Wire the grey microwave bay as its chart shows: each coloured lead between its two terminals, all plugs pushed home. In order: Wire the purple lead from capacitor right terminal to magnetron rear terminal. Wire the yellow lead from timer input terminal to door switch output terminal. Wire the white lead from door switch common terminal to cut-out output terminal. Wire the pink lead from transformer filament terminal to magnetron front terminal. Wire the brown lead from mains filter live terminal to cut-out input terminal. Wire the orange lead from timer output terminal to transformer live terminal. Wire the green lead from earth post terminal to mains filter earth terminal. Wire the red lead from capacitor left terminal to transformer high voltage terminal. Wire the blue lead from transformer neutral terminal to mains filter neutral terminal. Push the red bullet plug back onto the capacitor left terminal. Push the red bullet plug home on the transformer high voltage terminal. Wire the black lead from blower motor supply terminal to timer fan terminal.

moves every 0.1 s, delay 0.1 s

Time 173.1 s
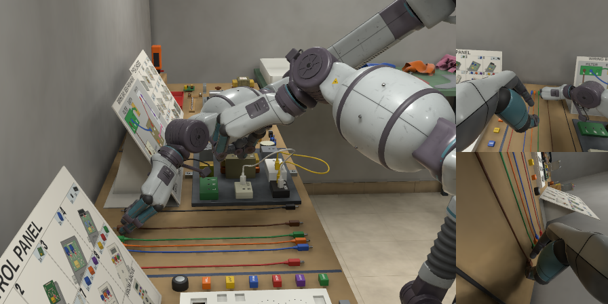C519 R443638525430571495506499400011t521536653i523580655m508554593e558580629 L504589507480585549593500538011t521464653i523419655m509446593e609567400

R501503500500500500500
hold
Ri500501500
R500503500
hold
Rt500501500i500499500
Rt500504500i500496500
hold
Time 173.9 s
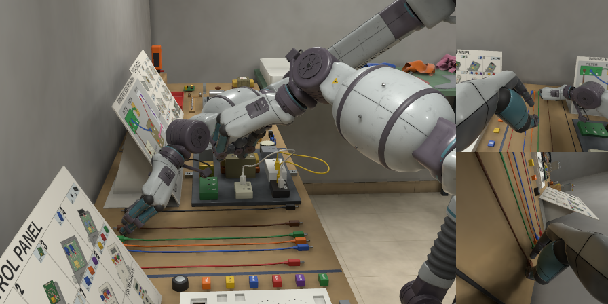C519 R443638525429570495506498400010t521536653i523580655m508554593e559580629 L504589507480585549593500538011t521464653i523419655m509446593e609567400

Rt500504500i500495500
Rt500504500i501494500
Rt500504500i501494500
Rt500504500i501493499
Rt500504500i501491499
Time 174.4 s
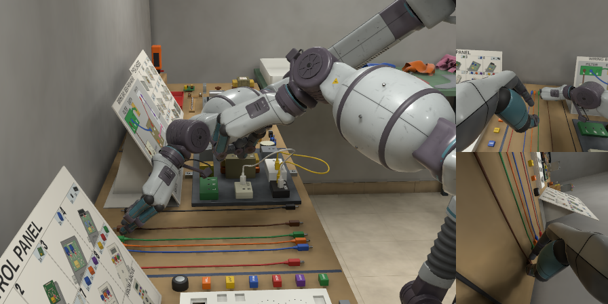C519 R443638524429570494506498400002t521543653i523577656m508554593e559580629 L504589507480585549593500538011t521464653i523419655m509446593e609567400

Rt500504500i501491499
Rt500504500i501491499
Rt500502499i501493498
Rt501506497i502490496m500500497
Rt501510496i502486495m500499496
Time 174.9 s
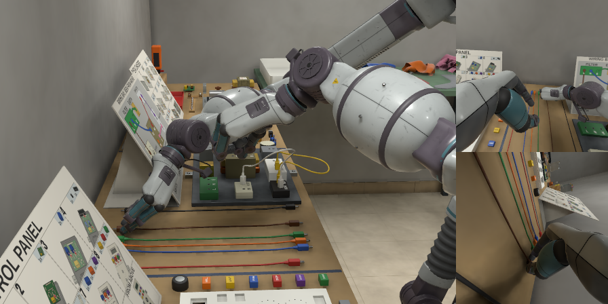C519 R443637524429570494506498400000t521545653i524574656m508554592e559580629 L504589507480585549593500538011t521464653i523419655m509446593e609567400

hold
Rm500500496
Rm500500496
Rm500500496
Rm500500496
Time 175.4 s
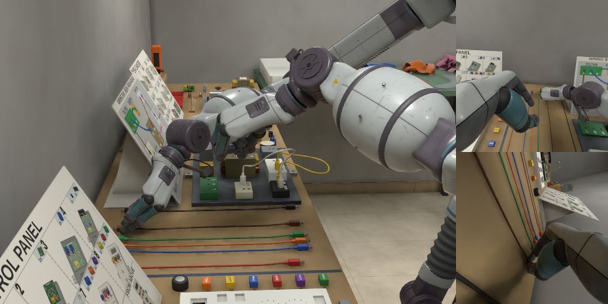C519 R443637524429570494506498400000t521546652i524573656m508554586e559580629 L504589507480585549593500538011t521464653i523419655m509446593e609567400

hold
R499502502501501499500m501500496
R497492502501503495500 L500502501
R494479501501505491500t502509498i502487496m500500497 L500504501
R492462500501507488500 L500506502
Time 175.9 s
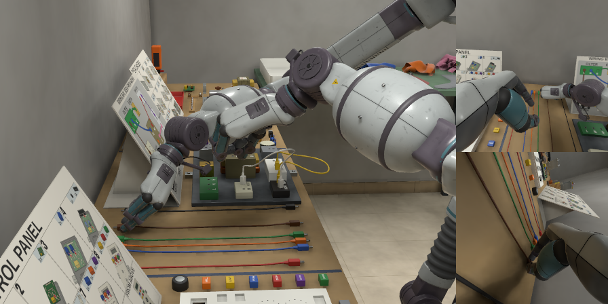C519 R442634525434575498502498400000t521545653i524572655m509554581e557578628 L504590507480585549593500538011t521464653i523419655m509446593e609567400

R493455500500508485500m500501498 L501508502
R497454501500509483500 L502509502
R500454502499509483500 L502508502
R504455502498509483500e483474498 L501508502
R506456504498509483500 L501508502
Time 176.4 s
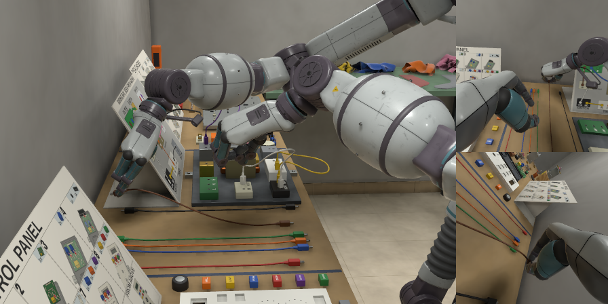C519 R442612526455589504487498401000t521545653i524572655m509555579e549569626 L505593508480585549593500538011t521464653i523419655m509446593e610569401

R509458505498509483500 L501508503
R512460506497509483500 L501508502
R514462506496510483500 L501508502
R516462507495510483500 L500508502
R518465507495509483500 L500508502
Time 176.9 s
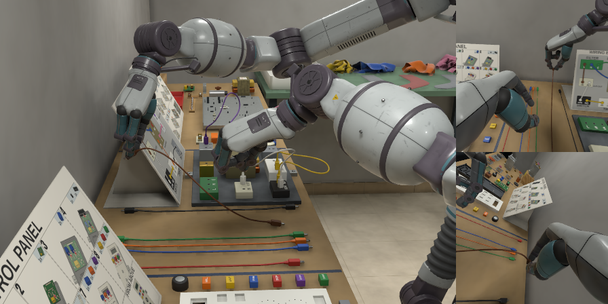C519 R449591529484599504470499405000t521545653i524572655m509555579e543558627 L505597509480585549593500538011t521464653i523419655m509446593e611571402

R520467508495509484500 L501508502e500502501
R521468508494509484500 L501507502e499501501
R523471508493509484500 L500508502e500503502
R524473508493509484500 L500508503e500504503
R525476508492509484500 L501508503e501504503
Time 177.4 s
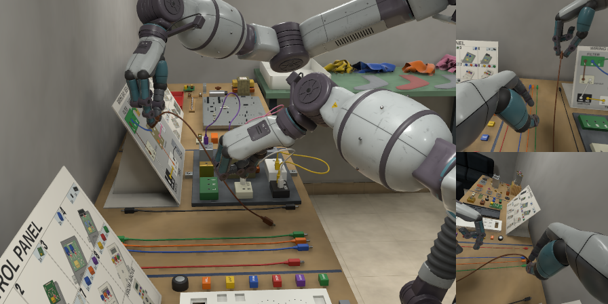C519 R462574532512599493454499411000t521545653i524572655m509555579e543555632 L505601510480585549593500538011t521464653i523419655m509446593e611572402

R525479509492509484500 L501508503e501504503
R525480508491509485500 L500507503
R526482508491509486500 L500507502
R526485508490509486500e515511519 L500508502
R525486507489509486500e516513519 L500508502
